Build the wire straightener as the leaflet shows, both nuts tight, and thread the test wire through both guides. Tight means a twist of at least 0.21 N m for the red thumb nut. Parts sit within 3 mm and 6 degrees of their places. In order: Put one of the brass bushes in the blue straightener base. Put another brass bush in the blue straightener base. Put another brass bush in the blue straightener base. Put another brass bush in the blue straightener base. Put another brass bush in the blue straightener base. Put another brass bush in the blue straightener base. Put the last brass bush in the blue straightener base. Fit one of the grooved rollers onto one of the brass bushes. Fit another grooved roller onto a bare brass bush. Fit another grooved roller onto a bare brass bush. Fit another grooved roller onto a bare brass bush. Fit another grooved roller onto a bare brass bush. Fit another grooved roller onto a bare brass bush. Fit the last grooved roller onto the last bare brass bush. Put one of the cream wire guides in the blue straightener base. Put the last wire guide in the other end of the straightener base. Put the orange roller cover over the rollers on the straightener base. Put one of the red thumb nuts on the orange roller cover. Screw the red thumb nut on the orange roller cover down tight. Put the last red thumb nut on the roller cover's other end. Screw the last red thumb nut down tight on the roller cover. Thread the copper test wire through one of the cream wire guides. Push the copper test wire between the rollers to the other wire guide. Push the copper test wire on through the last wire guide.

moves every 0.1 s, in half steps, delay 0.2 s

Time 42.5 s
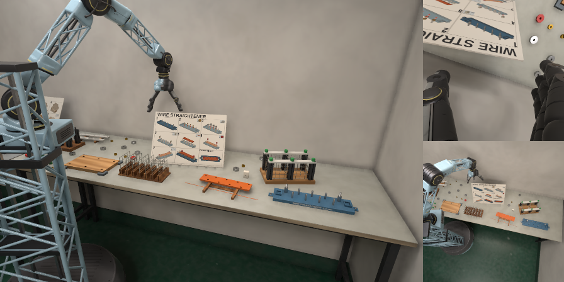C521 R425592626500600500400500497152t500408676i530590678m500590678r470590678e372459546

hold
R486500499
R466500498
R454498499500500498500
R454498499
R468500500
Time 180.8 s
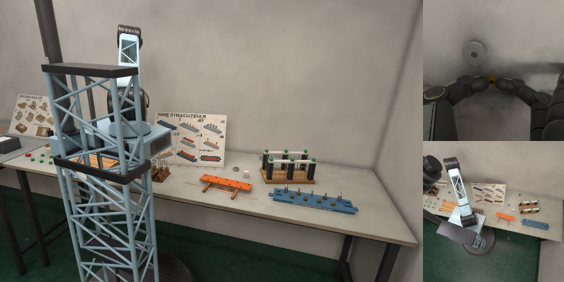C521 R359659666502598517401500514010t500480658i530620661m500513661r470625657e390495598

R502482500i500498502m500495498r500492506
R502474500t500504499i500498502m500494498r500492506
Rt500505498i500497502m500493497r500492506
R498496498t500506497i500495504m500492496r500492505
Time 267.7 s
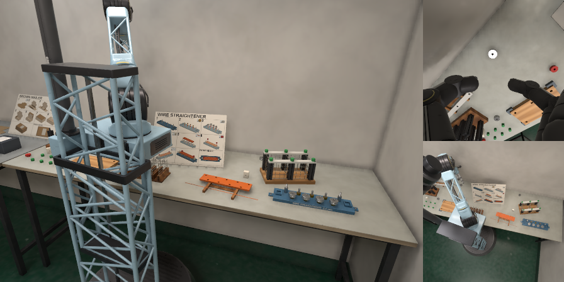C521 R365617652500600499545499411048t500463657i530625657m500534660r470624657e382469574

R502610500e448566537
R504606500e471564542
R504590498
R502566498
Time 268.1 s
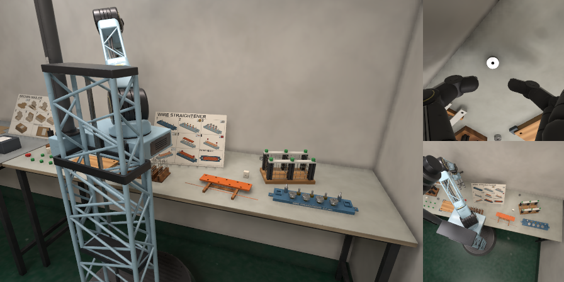C521 R365642652500600499545499411048t500463657i530625657m500534660r470624657e371483583

R500538498
hold
R502500500
hold
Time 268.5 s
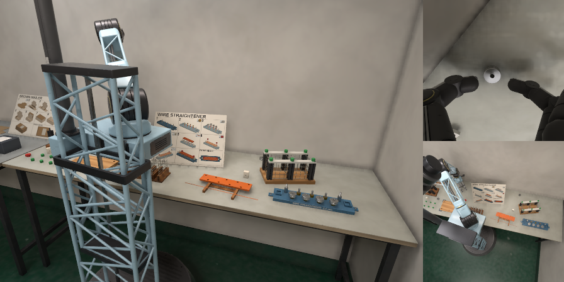C521 R365654652500600500545499411048t500463657i530625657m500534660r470624657e370490587

Rt500500501
R502510500t500503500m500496500
R502524500t500504500m500495500
R502532502t500504500m500495500
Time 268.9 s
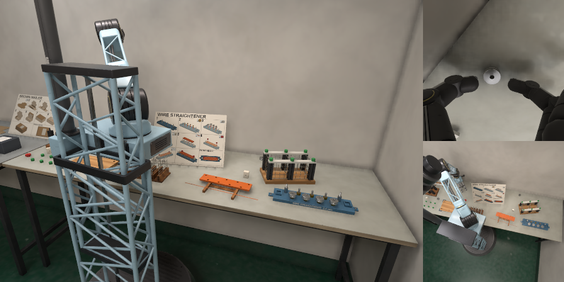C521 R365654652500600500545500411048t500463658i530625657m500534660r470624657e370490587

R500528502t500504500m500495500
R500516500t500506500m500495500
R500506498m500495500
Rt500504500m500495500
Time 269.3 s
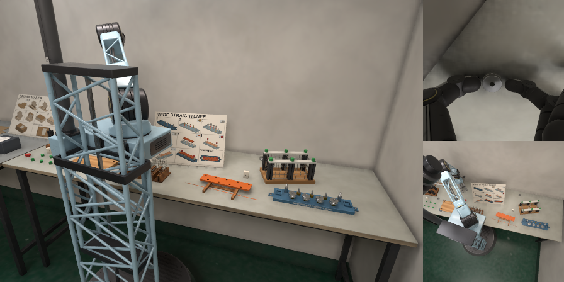C521 R365660652500600500545500411037t500468658i530625657m500528660r470624657e370494590

Rt500498500m500499500
Rt500500499i500499501m500498499r500499501
Rt500502498i500493506m500495497r500494505
Rt500504498m500493497r500493506
Ri500492506r500492506
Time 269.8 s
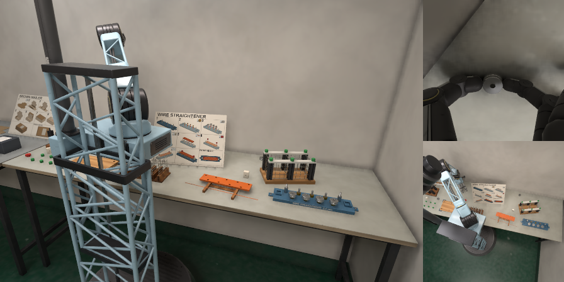C521 R365660652500600500545500411032t500470658i530625657m500525660r470624657e370494590

Rt500505499i500492506m500493498r500492506
Ri500492506r500492506
R500492500i500492506r500492506
R500480502t500505498i500492506m500492497r500492505
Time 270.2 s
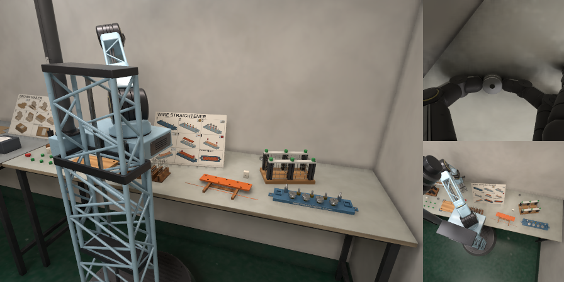C521 R365660652500600499545499411029t500471657i530618662m500523659r470618662e370494590

R500478500i500492505r500492505
R502486500i500492505r500492505
Ri500492505r500492505
Ri500492505r500492505
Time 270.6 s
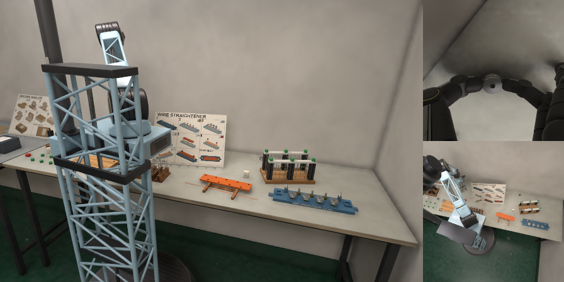C521 R365657652500600500545500411029t500471658i530608669m500523660r470608669e370492588

Ri500494503r500491504
R500474498
R502438498
R504408496i500497501r500498501
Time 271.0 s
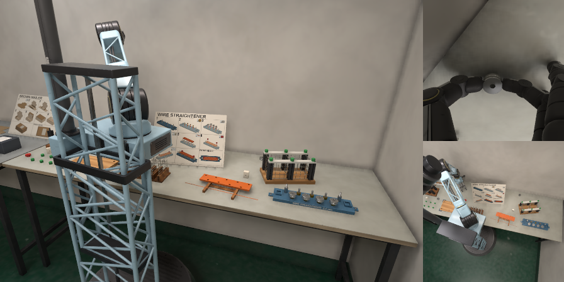C521 R365657652500600500545500411029t500471657i530599675m500523660r470597675e370490587

R508394494500504500500e517430451
R511392491500506500500
R517392487500506500500
R523394481498506500500
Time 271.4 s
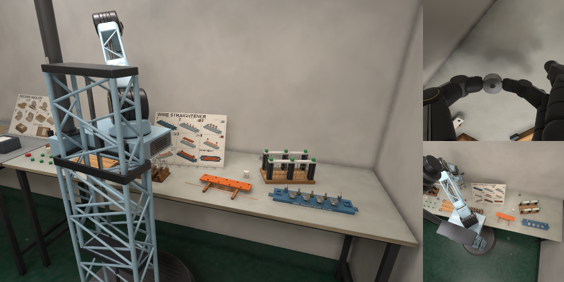C521 R366639651500600501544501410029t500471657i530596676m500523660r470595676e372479580

R527396476498506500500
R536400470498506498500
R544406463498506498500
R551414455498506500500
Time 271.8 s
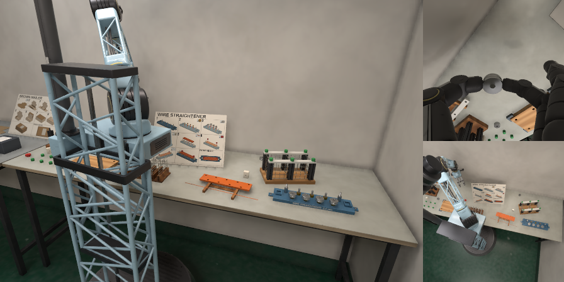C521 R372614647499600501539501408029t500471657i530596676m500523660r470594676e379461563

R561422450498508500500
R567432444498508498500
R570442439498506498500
R574452437498506500500
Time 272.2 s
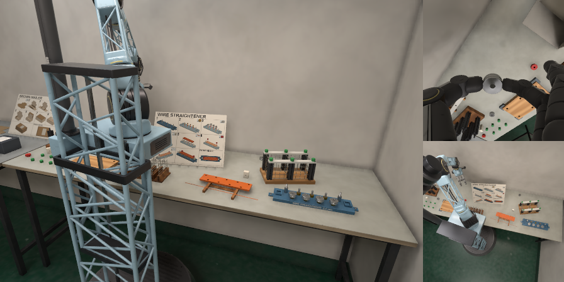C521 R383595637499600501534501406029t500471657i530596676m500523660r470594676e387449547

R582460435498508500500
R584470431498508498500
R582480429498508498500
R584486429498508498500
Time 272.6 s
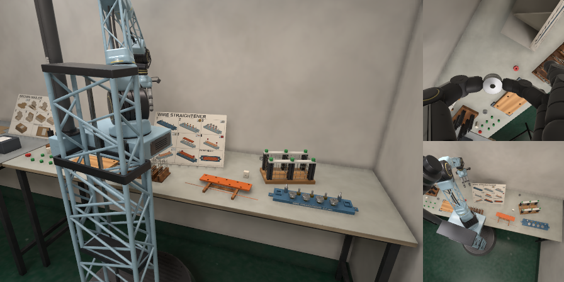C521 R400586623499600501529501404029t500471657i530596676m500523660r470594676e398440533

R586492428498506498500
R586496428500506498500
R584498429500508498500
R586500428498508500500
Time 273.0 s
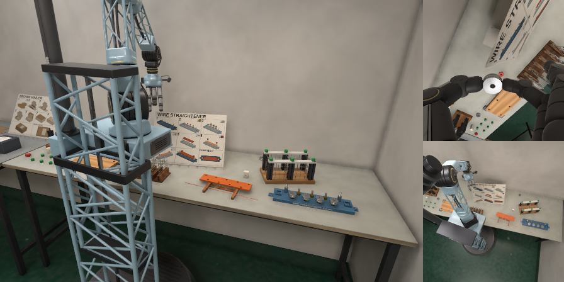C521 R418583607500600501524501403029t500471657i530596676m500523660r470594676e408436520

R586500428498508500500
R586500430498508498500
R586500430498508498500
R588500432498508498500
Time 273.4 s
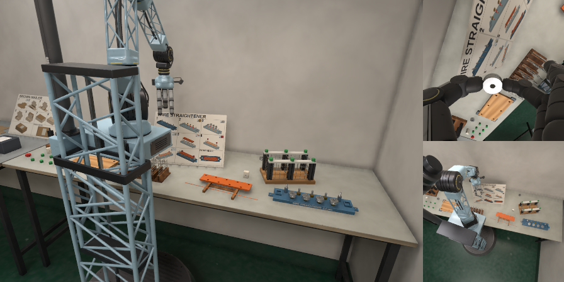C521 R436583592499600501518501402029t500471657i530596676m500523660r470594676e416433509

R590500434498508498500
R592498434500508498500
R592500436498508498500
R592500438498508498500
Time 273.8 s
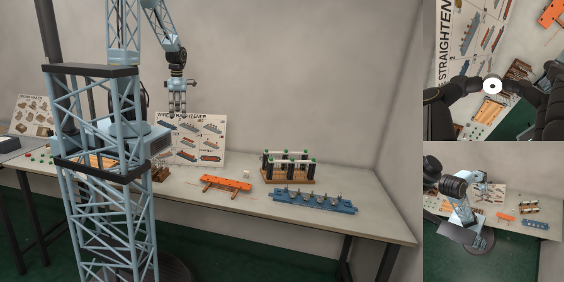C521 R455583577499600501513501401029t500471657i530596676m500523660r470594676e421432501

R592500442498508496500
R569500455
R533500480
hold
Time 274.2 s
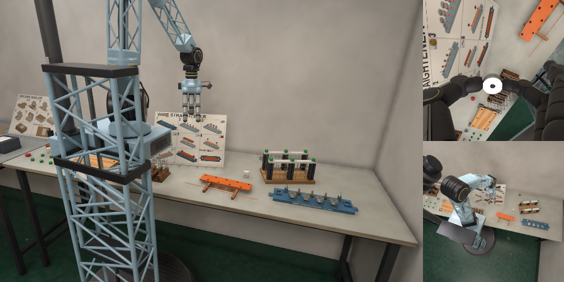C521 R472583565499600501508501400029t500471657i530596676m500523660r470594676e423432499

hold
R508498497
R543498475500504500500
R577500453500508500500
